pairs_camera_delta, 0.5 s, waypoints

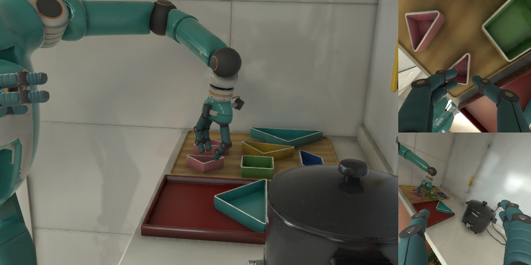R -237 -46 694, 87 -7 48, 47 -14 -87, 126, tips 0 -75 146, 12 74 147, -12 74 147. L 30 45 1285, -14 89 44, 61 43 -67, 27, tips 0 22 145, 12 -22 146, -12 -21 147. Base. Camera 521, 1 -95 -32

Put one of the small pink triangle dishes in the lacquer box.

R: position x=+0 y=+0 z=+0 | L: position x=+1 y=+12 z=+1 rotation rx=-0.1 ry=+0.0 rz=+0.0 grip=-9 thumb thumb_x=+0 thumb_y=-4 thumb_z=+0 index index_x=+0 index_y=+5 index_z=+0 middle middle_x=+0 middle_y=+5 middle_z=+0 | base forward=+0 left=+0 turn_left=+0.0
